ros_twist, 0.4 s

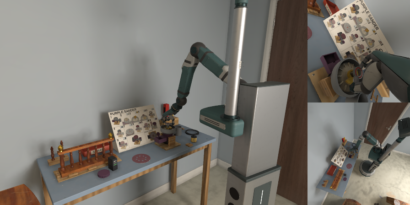R 535 152 165, 7 -14 -99, 87 49 0, 17, tips 17 24 107, 17 68 107, 6 44 63. Base. Camera -699 892 684, 87 -43 -23, -45 -90 0

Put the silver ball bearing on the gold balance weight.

twist: {linear: {x: 0.001, y: 0.001, z: -0.032}, angular: {x: -0.01, y: 0.02, z: 0.00}}
gripper: {position: 0.002}
thumb: {thumb_x: 0.000, thumb_y: 0.000, thumb_z: 0.000}
index: {index_x: 0.000, index_y: 0.000, index_z: 0.000}
middle: {middle_x: 0.000, middle_y: 0.000, middle_z: 0.000}
cmd_vel: {linear: {x: 0.000, y: 0.000}, angular: {z: 0.000}}
